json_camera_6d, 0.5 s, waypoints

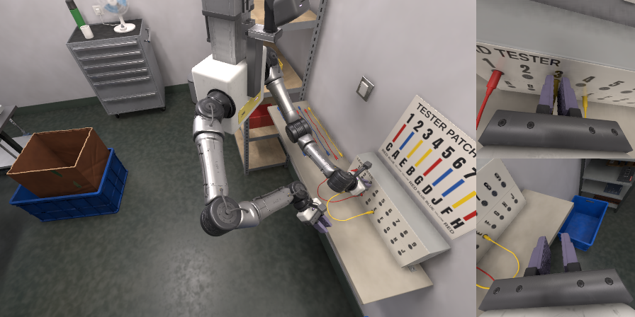R 328 259 851, 66 75 -3, -68 58 -45, 21. L 565 118 1000, 87 15 47, 22 74 -63, 11. Base. Camera 1004, -3 -64 -77
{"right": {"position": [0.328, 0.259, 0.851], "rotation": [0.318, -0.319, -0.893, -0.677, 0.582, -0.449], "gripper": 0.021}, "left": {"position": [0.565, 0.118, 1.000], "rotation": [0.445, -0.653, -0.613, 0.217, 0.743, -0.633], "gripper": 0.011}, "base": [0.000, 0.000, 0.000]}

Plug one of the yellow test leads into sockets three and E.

{"right": {"position": [0.328, 0.259, 0.851], "rotation": [0.317, -0.319, -0.893, -0.677, 0.583, -0.449], "gripper": 0.021}, "left": {"position": [0.565, 0.118, 1.000], "rotation": [0.442, -0.653, -0.615, 0.218, 0.744, -0.632], "gripper": 0.026}, "base": [0.000, 0.000, 0.000]}
